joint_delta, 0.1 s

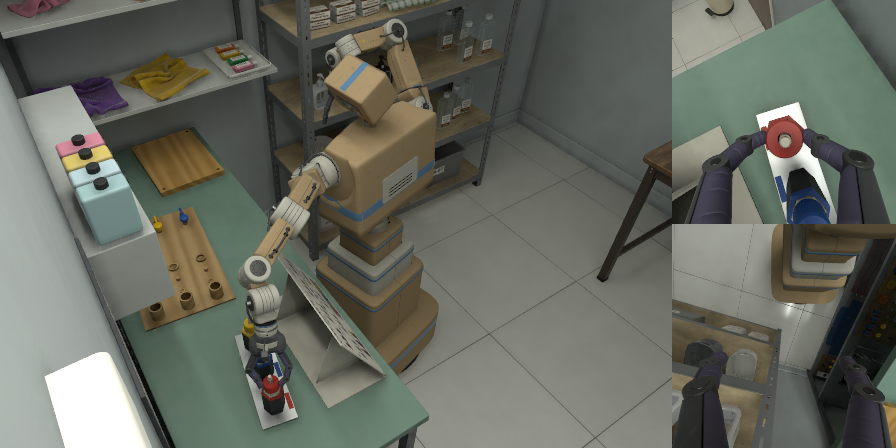R joints 144 18 -97 108 -84 47 90, 313 -146 238, 0 0 -100, 0 100 0, 126, tips 0 -74 146, 0 74 147. L joints 60 133 -120 39 -50 37 -116, -317 787 126, -30 27 -91, 66 75 0, 35, tips 0 27 146, 0 -25 146. Torso joints 349. Base. Camera -976 1237 1400, 50 -53 -68, -73 -68 -1

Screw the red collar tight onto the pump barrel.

R500500500499500500500500i500500500 L509568508575580496376485t500476491i500534485 B500500500
